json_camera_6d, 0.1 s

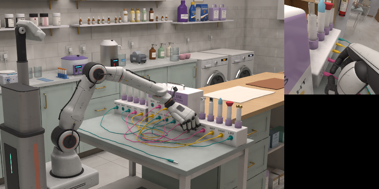R 281 202 2271, 30 81 50, 72 15 -67, 0, tips 24 52 155, 26 79 157, 9 63 89, -15 61 79, -31 60 72. Base. Camera 746, 0 -98 -22
{"arm": {"position": [0.281, 0.202, 2.271], "rotation": [0.622, -0.562, 0.545, 0.723, 0.146, -0.675], "gripper": 0.000, "thumb": [0.024, 0.052, 0.155], "index": [0.026, 0.079, 0.157], "middle": [0.009, 0.063, 0.089], "ring": [-0.015, 0.061, 0.079], "little": [-0.031, 0.060, 0.072]}, "base": [0.000, 0.000, 0.000]}

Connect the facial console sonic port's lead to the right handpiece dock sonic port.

{"arm": {"position": [0.280, 0.203, 2.270], "rotation": [0.621, -0.563, 0.545, 0.724, 0.146, -0.675], "gripper": 0.000, "thumb": [0.024, 0.053, 0.155], "index": [0.026, 0.078, 0.157], "middle": [0.009, 0.064, 0.089], "ring": [-0.015, 0.062, 0.079], "little": [-0.031, 0.060, 0.072]}, "base": [0.000, 0.000, 0.000]}
